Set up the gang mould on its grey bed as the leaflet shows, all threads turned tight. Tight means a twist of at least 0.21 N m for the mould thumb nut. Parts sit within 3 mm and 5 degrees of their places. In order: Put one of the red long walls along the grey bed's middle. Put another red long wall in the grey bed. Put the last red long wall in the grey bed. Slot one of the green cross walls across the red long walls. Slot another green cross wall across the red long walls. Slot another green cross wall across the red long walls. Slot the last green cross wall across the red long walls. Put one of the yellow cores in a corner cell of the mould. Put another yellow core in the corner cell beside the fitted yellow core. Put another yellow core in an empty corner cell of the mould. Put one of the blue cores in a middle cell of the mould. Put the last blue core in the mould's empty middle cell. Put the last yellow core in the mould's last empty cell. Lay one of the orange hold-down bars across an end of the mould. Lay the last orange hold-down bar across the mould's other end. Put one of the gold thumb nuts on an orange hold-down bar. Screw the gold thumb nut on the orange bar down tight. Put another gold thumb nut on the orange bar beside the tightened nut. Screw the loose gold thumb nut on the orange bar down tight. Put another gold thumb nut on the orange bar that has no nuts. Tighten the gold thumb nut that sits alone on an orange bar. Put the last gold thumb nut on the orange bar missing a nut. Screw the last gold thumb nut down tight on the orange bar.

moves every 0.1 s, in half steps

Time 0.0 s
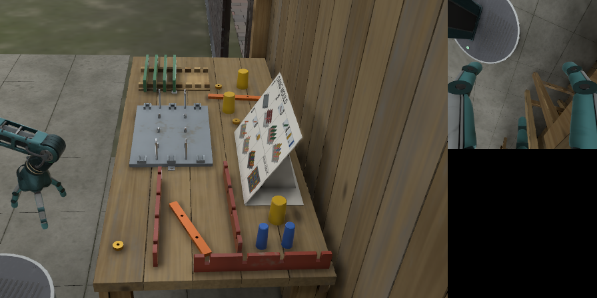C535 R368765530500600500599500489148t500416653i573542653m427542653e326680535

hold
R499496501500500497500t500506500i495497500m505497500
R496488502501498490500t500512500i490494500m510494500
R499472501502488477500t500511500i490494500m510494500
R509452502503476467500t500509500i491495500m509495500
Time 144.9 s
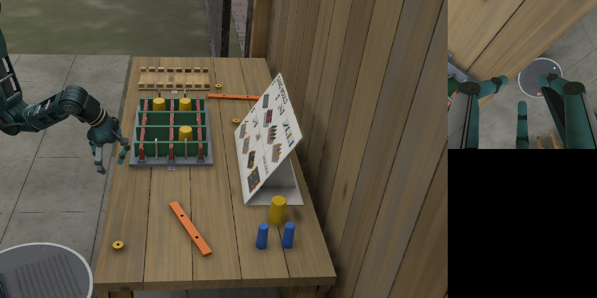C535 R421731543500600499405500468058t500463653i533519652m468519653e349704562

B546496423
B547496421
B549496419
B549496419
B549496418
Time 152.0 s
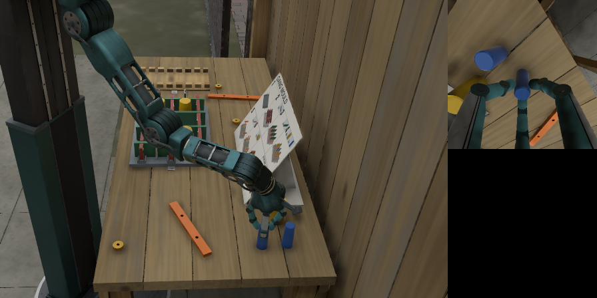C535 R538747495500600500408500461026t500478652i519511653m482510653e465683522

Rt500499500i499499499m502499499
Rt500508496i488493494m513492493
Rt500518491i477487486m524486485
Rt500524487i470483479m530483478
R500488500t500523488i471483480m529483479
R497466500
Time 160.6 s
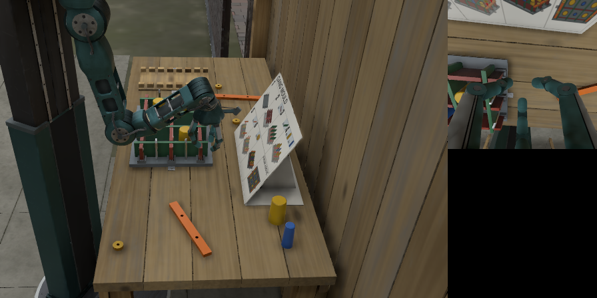C535 R498730572499600501460501408040t500472653i524514652m475514653e433703552

R583502397499546499500
R583502397499552499500
R583500397497556500500
R584500398497558500500
R584500398499560499500
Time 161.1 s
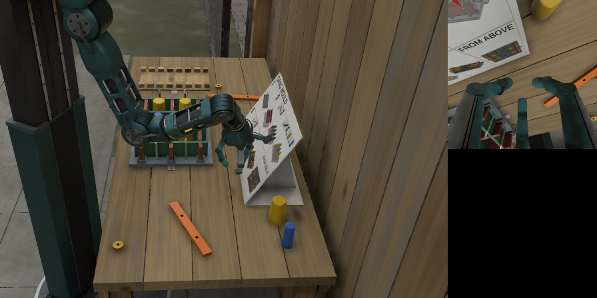C535 R520731544499600501422500437040t500472653i524514652m475514653e448699545

R584500398499562499500
R583500397497562497500
R584500395497562497500
R586500397499560499500
R586500400499558499500
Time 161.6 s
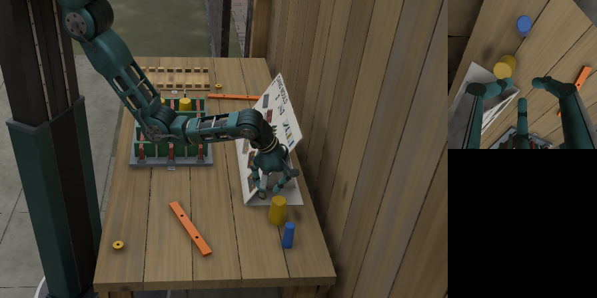C535 R542731516499600501401499489040t500472653i524514652m475514653e465688535

R579504407497550497500
R566512422497538497500
R547522445499526499500
R526530472499514499500
R511526491
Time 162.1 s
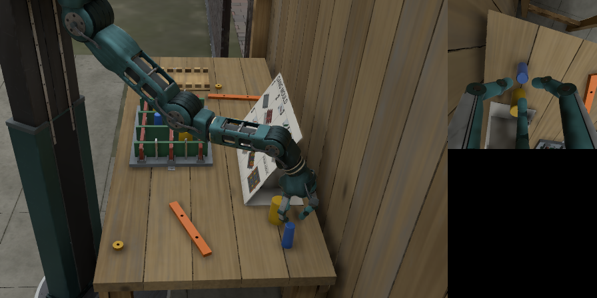C535 R557735498499600501402499520040t500472653i524514652m475514653e479671526

R504514501
hold
hold
hold
hold
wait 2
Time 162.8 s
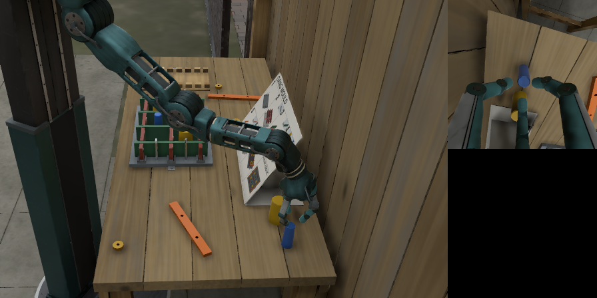C535 R557737498500600500402500520040t500472653i524514652m475514653e479671526

hold
R500502500
hold
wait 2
R499504499
R496510496499502499500
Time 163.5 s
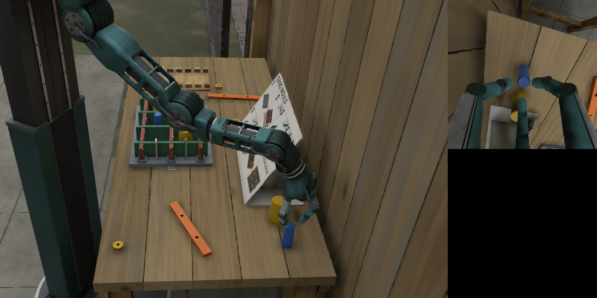C535 R557737498500600500402500520040t500472653i524514652m475514653e479671526

R496518496
R499522499
R500524500
R500526500
R500524500
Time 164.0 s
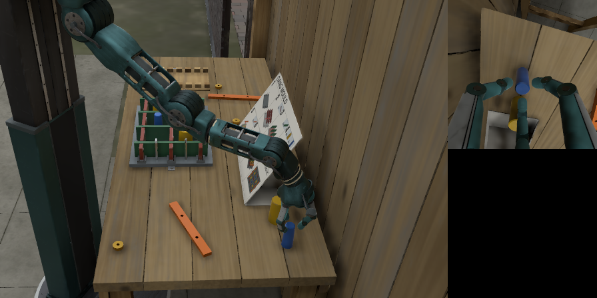C535 R557744497500600500402500521040t500472653i524514652m475514653e480670525

R500518500
R500514500
R500508500
R500504500
hold
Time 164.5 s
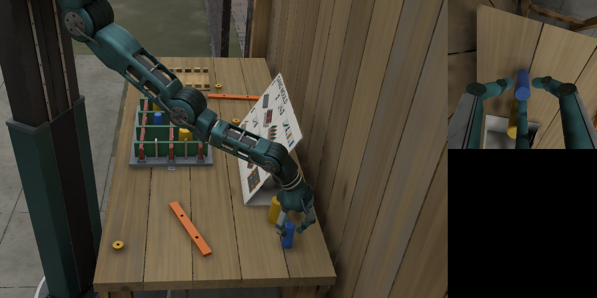C535 R557747497500600500402500521040t500472653i524514652m475514653e481668525

hold
hold
Rt500506500i496498500m505497500
hold
Rt500506500
Rt500506500i496498500m505497500
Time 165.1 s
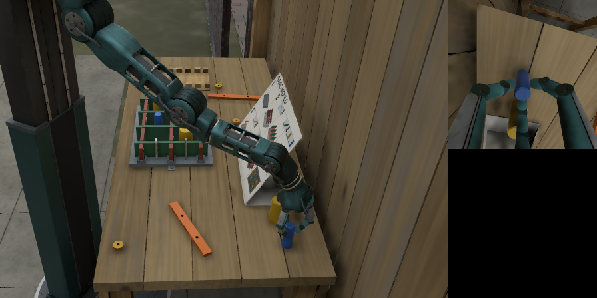C535 R557747497500600500402500521030t500478653i521512652m480512653e481668525

Rt500506500i496498500m505497500
Rt500506500i496498500m505497500
Rt500505498i495497498m506496497
Rt500514493i483490491m518490490
Rt500522487i473484482m528484481
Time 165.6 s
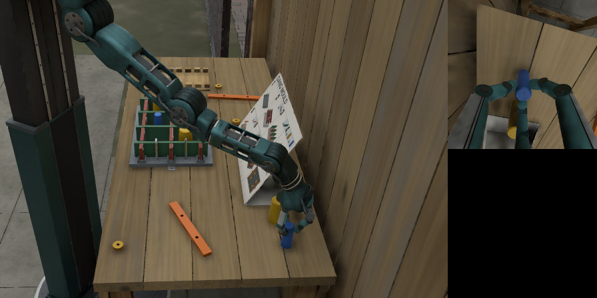C535 R557747497500600500402500521024t500482653i519511652m482510653e481668525

Rt500525485i470483479m530483478
R500490500t500524486i471483480
R500474500t500521488i474485483m527485482
R497454506500496500500t500516491i479488488m521488487
R490434517500492500500
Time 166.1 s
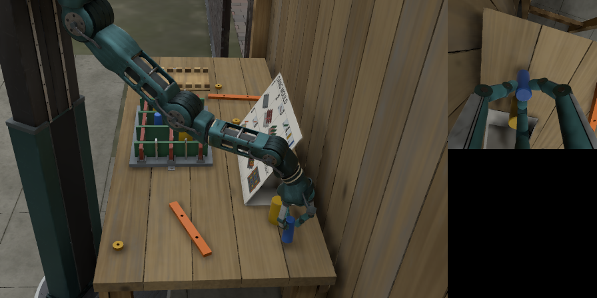C535 R556740498501600500402501519023t500482652i518511652m483510652e479672526

R479424535500484500500t500520489i475486484m525486483
R466424558499472501500t500522488i472484482m528484481
R456432579500462503500t500523487i471484481m529484480
R445446596501452501500
R438458603501446501500
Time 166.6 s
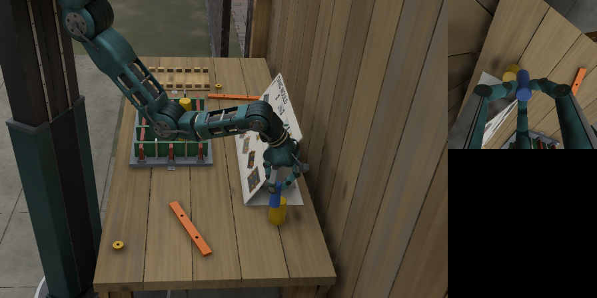C535 R545722517501600499401501487023t500482652i518510652m483510652e469685534

R436470609501442501500m529484480
R436478612500440503500
R435486614500442503500
R435492614501444501500
R435496614503446503500
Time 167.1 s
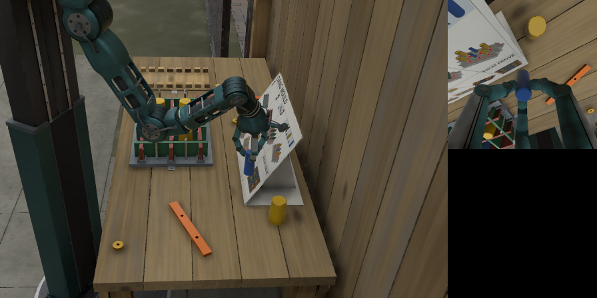C535 R527717547501600499421500438023t500482652i518510652m483510652e458694544

R436498615503448503500
R436498615501450501500
R433500615501456501500
R433502615501460501500
R435502616501464501500
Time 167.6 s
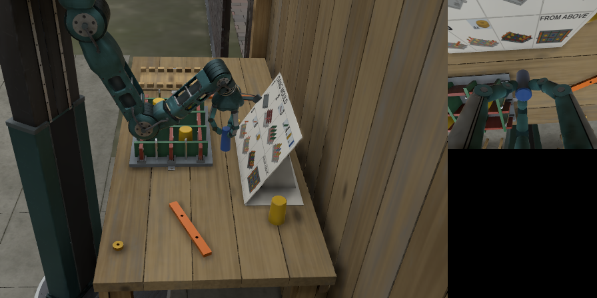C535 R509717578501600499453500412023t500482652i518510652m483510652e448699555

R436500615501470501500
R435500614501476501500
R435502614501480501500
R433504612501482501500
R433508612501488501500
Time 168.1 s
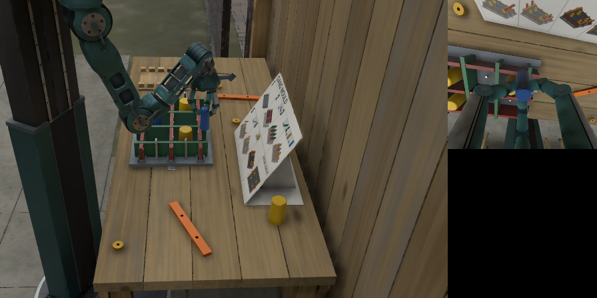C535 R491718608501600499472499404023t500482652i518510652m483510652e441700565

R434514611501492501500
R437526608501494501500
R441538600
R454556580503498500500
R470566554
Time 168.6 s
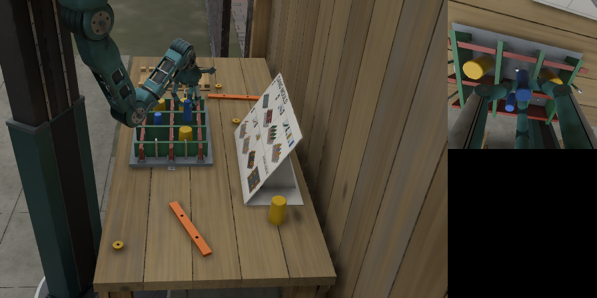C535 R475729634500600499476499403023t500482652i518510652m483510652e434700572

R484560526
R496544507
R501522499t500522488m529485481
R501506499t500516492i478488487m522489487
Rm521489487
Rm521489487
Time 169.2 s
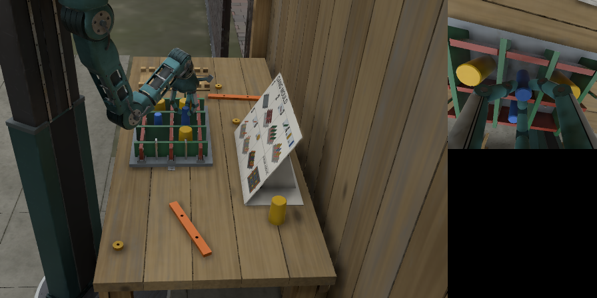C535 R474736636500600500476500403023t500482652i518511652m483510652e431701571

Rm522489487
Rm522489487
Rm522489488
Rm522489488
Rm522489488
R499502501499500499500m522489487
R497504503m522489487
R499510501m522489487
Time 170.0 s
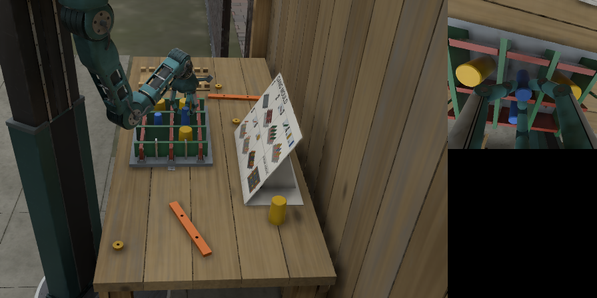C535 R474737636501600499476499403023t500482652i518511652m483510652e431701571

R500514500m522489487
R500516500m522489487
R500516500m522489487
R500518500m522489487
R500518500m522489487
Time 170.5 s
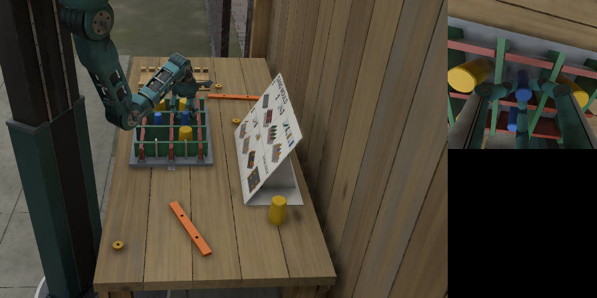C535 R474742636501600499476499403023t500482652i518511652m483510652e430702570

R500514500m522489487
R500510500m522489487
Rm522489487
Rm523489487
Rm522489488
Rm522489488
R500502500499500501500t500511496i485492493m515493493
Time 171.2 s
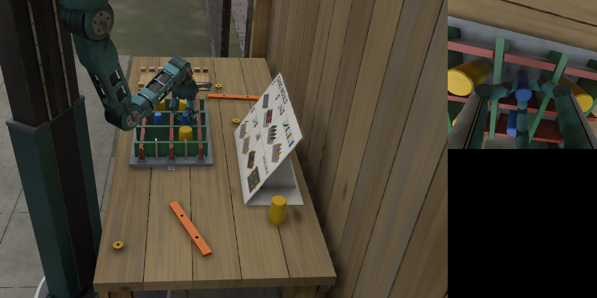C535 R474743636501600499476499403023t500482652i518511652m483510652e430702569

Rt500502499i496498499m504498499
Rt500499500i501500500m499500500
Rt500499500i501501500m499501500
Rt500498500i501501500m499501500
Rt500498500i502501500m498501500
Rt500492500i506503500m494503500
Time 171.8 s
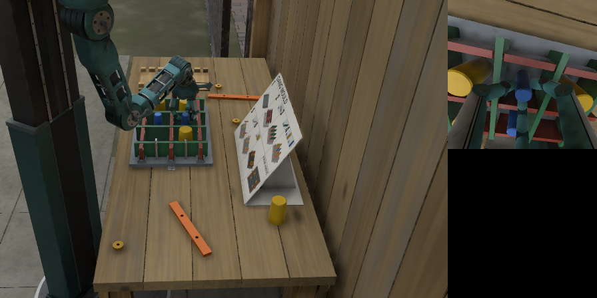C535 R474744636500600499476499403030t500478653i521512652m480512653e430702570

Rt500487500i511506500m490506500
Rt500486500i511507500m489507500
Ri507504500
Rt500495500
hold
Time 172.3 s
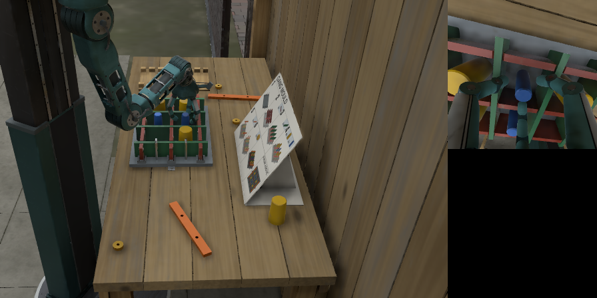C535 R474744636500600499476499403057t500464653i532518652m468518653e430702570

hold
hold
R500494500
R500476500
R498458496
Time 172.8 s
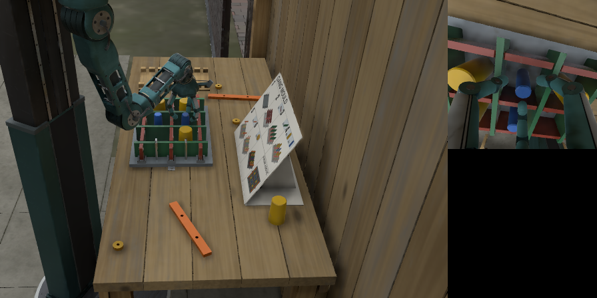C535 R474740636500600499476499403058t500463653i532518653m468518653e430702570

R495440487
R496436466500502500500
R509450427500508500500
R529468400500514500500
R554474395500518500500
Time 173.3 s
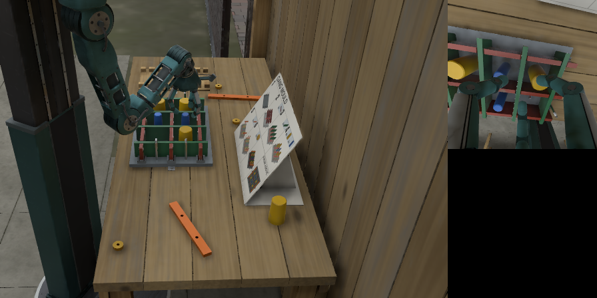C535 R478727620501600500469500405058t500463653i532518652m468519653e430703565

R576476402500520500500
R588478409500520500500
R591480412500520500500
R589480411499518499500
R586480408499518499500
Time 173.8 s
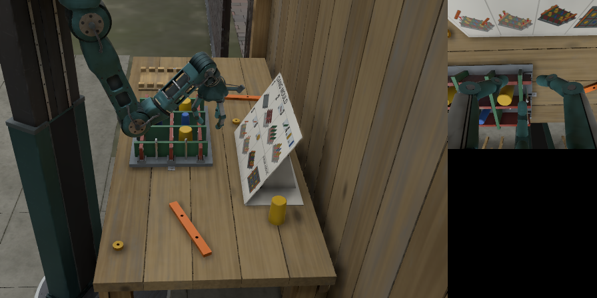C535 R501721595501600501452501412058t500463653i532518652m468519653e439701561

R583480405500518497500
R579480401498516496500
R575480400497516497500
R573482399499514499500
R570482396499514499500
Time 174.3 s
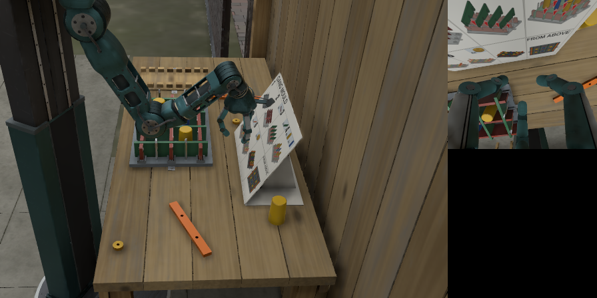C535 R522716567502600500440501420058t500463653i532518652m468519653e454696553

R564480394500514497500
R561480391500514497500
R561480391499514499500
R561480391500512500500
R563482392500512500500
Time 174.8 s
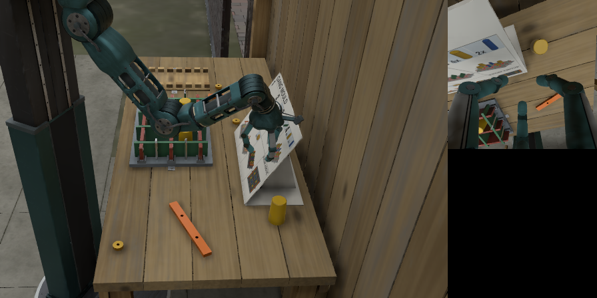C535 R539711538503600501430502428058t500463653i532518652m468519653e468686540

R570486399499510501500
R568504416499508504500
R546550453
R521592486
R504606501
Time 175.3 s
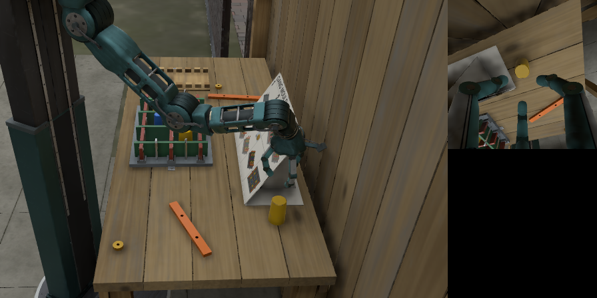C535 R552723523500600500427500432058t500463653i532518653m468518653e477675531

R499596504499500499500
R499572504
R499548501
R500524500
hold
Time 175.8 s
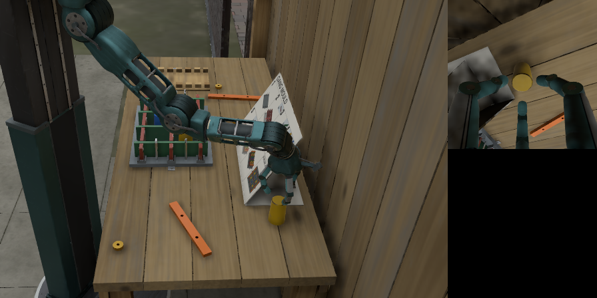C535 R552737523500600500427500432058t500463653i532518653m468519653e476677532

hold
hold
hold
R499506501
R499514501
R499520501
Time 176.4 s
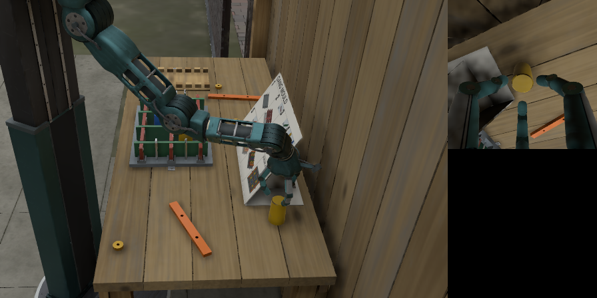C535 R551739523500600500427500432058t500463653i532518653m468519653e476678532

R499522501
R500524500
R500526500
R500524500
R500520500
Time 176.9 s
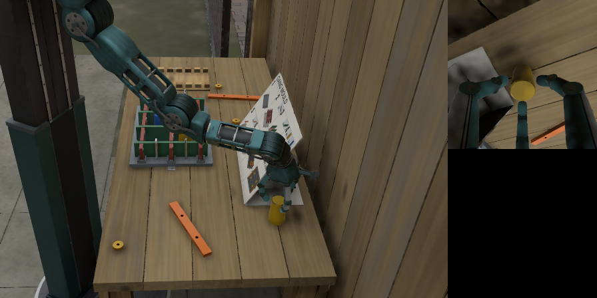C535 R551745524500600500427500432058t500463653i532518652m468519653e476677532

R500512500
R500506500
R500504500
hold
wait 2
Rt500505500i496497500m505497500
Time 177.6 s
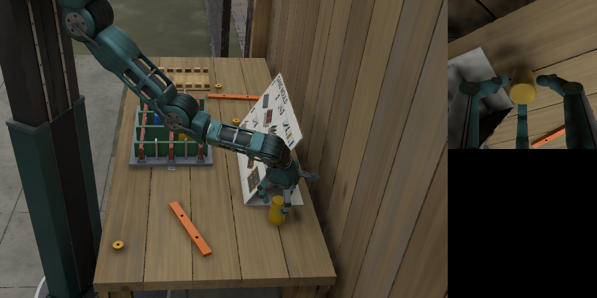C535 R551747524500600500427500432058t500463653i532518653m468518653e477677532

hold
Rt500505500m505497500
Rt500505500i496497500m505497500
Rt500505500i496497500m505497500
Rt500505500i496497500m505497500
Rt500505498i494496498m507496497
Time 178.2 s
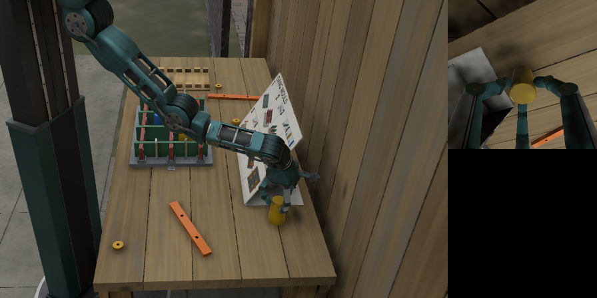C535 R551747524500600500427500432043t500471653i527515653m474515653e477677532

Rt500514494i482490492m518489491
Rt500523489i472484484m529483483
Rt500525488i469482481m531482481
R499486499t500523489i470482482
R499462499
R494432495500502500500
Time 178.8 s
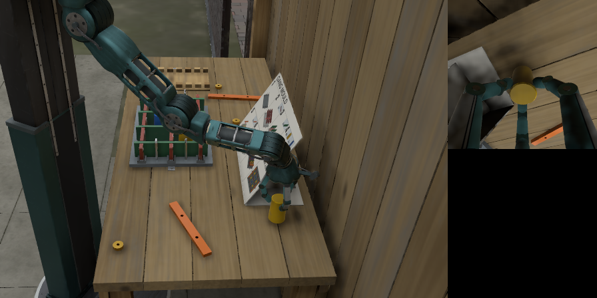C535 R551743523500600500427500432040t500472652i525515652m476514652e476678532

R485406489
R466400496501504501500
R440410513500506503500
R420428538
R410450564500502500500
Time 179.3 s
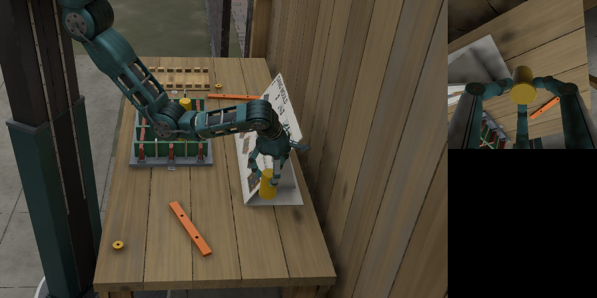C535 R539720525500600500425500434040t500473652i525515652m476514652e467686534

R403472582
R401490591500496503500
R403498595500490503500
R406500598500486503500
R408500598501482501500
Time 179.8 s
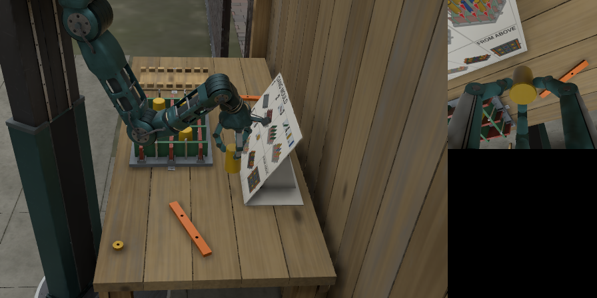C535 R513716549501600499428500430040t500473652i525515652m476514652e448698546

R408502598503478503500
R407502599503474503500
R407500599500472503500
R407500599501470501500
R407502599501470501500
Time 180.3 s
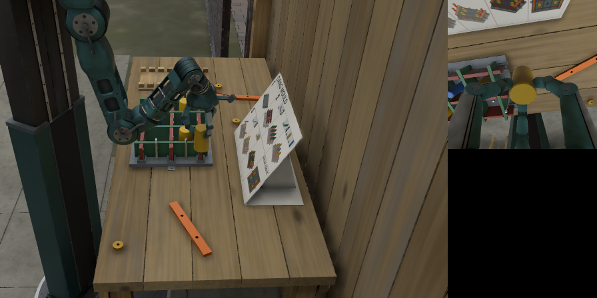C535 R488716575500600499446500416040t500473652i525515652m476514652e431704554

R406504598501470501500
R405508595501472501500
R405514592501474501500
R402526590501476501500
R407542578501480501500
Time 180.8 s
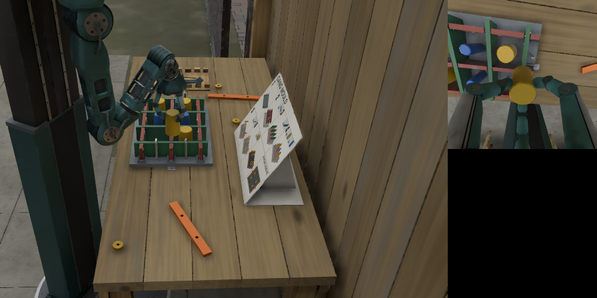C535 R463719600501600499469499405040t500473652i525515652m476514652e418705553

R423562557501486501500
R447570538501490501500
R473562518i469483483m531484482
R492544506i469483483m531484482
R499522501i469483483m531484482
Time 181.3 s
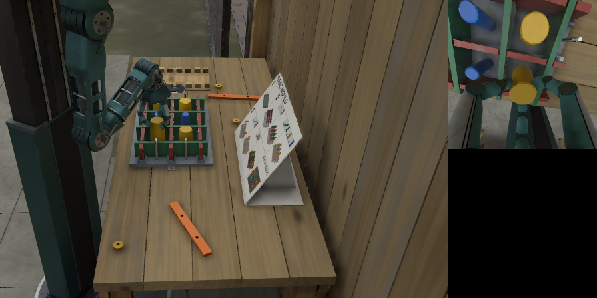C535 R450734609500600499476499403040t500473652i525515652m476514652e411704544

R499506501i469484483m531484482
Ri469484483m531484482
Ri469484483m531484482
Ri469484483m531484482
Ri469484483m531484482
Ri469484483m531484482
Ri469484482m531484482
R500502500i469484482m531484482
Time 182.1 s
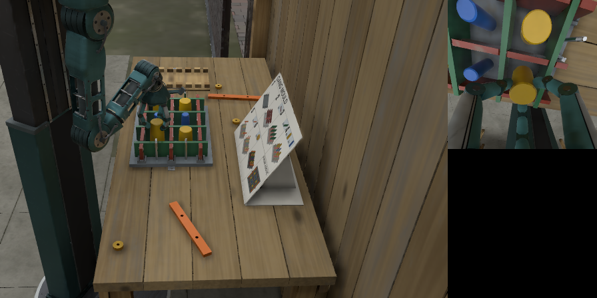C535 R450735609500600500476500403040t500473652i525515652m476514652e410704544

R500506500i469484483m531484482
R500510500t500522490i469484483m531484482
R500512500i469484482m531484482
R500514500i469484482m531484482
R500516500i469484482m531484482
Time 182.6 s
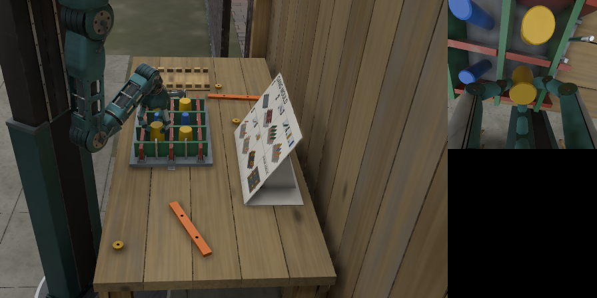C535 R450739609500600499476499403040t500473652i525515652m476514652e410704543

R500518500i469484483m531484482
R500518500i469484483m531484482
R500516500i469484482m531484482
R500512500i469484482m531484482
R500510500i469484482m531484482
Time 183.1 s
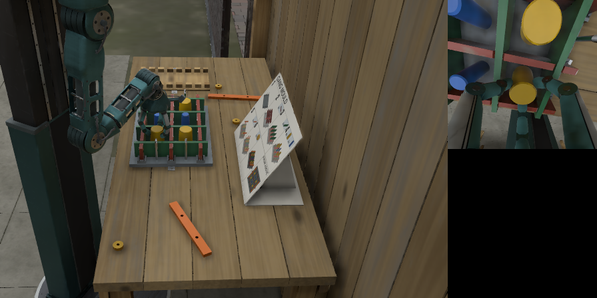C535 R450743609500600499476499403040t500473652i525515652m476514652e409704541

Ri469484482m531484482
Ri469484482m532484481
Ri469484483m532485482
Ri469484483m532485482
Rt500514495i480490491m520490491
Rt500502499i496498499m504498499
Rt500499500i501500500m499500500
Rt500499500i501501500m499501500
Rt500498500i501501500m499501500
Rt500498500i502501500m499501500
Rt500493500i505503500m494503500
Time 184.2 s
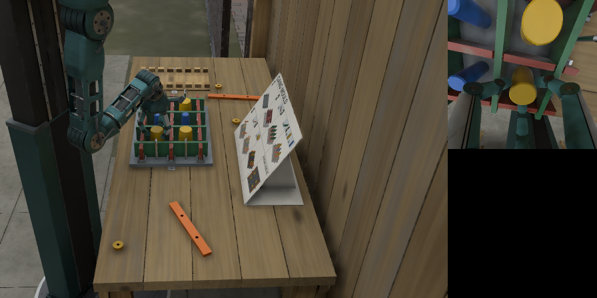C535 R450743609500600499476499403047t500469652i528516652m473516653e409704541

Rm493504499
Ri503502500m495503500
Rm498501500
hold
hold
R500492500
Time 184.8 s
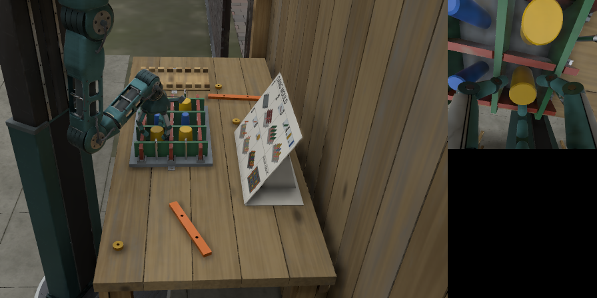C535 R450743609500600499476499403058t500463652i532518652m467519652e408704541

R500472500
R504458487500502500500
R515454454500506500500
R526464421500512500500
R536482392500520500500
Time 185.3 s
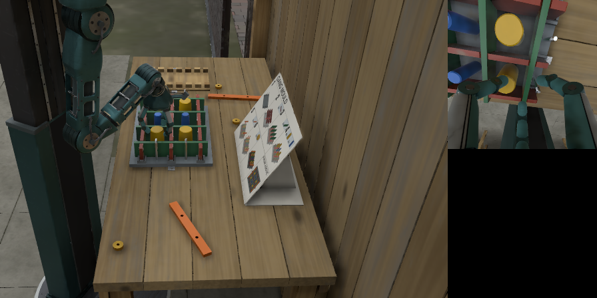C535 R454734597500600500470500405058t500463652i532518652m467519652e405703541

R540494379500526500500
R540500379499528499500
R540502382497530500500
R541502381497532500500
R544502378497534500500
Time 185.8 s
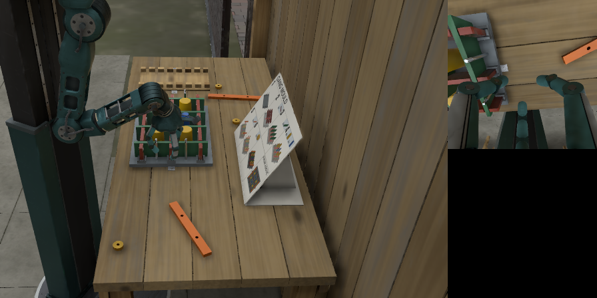C535 R465733564500600501444501417058t500463652i532518652m467519652e394702551

R544502375497534500500
R545504370497534500500
R543506369499536501500
R543510369499534501500
R543522372497532500500
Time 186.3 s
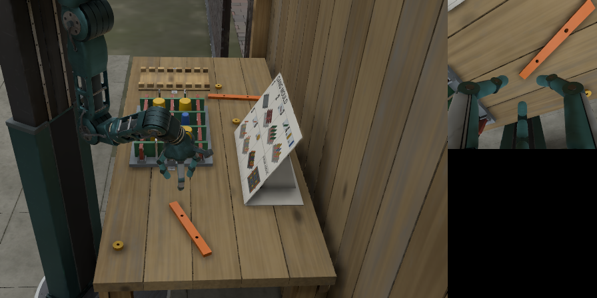C535 R477735530500600501421500439058t500463652i532518652m467519652e412705554

R541534378497528500500
R535552399497522500500
R528566425499514499500
R515564457499508499500
R506550484
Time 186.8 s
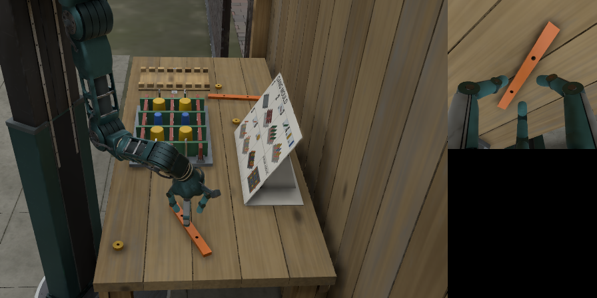C535 R483750509500600501413501451058t500463652i532518652m467519652e422704546

R503528497
hold
hold
hold
hold
R499504501
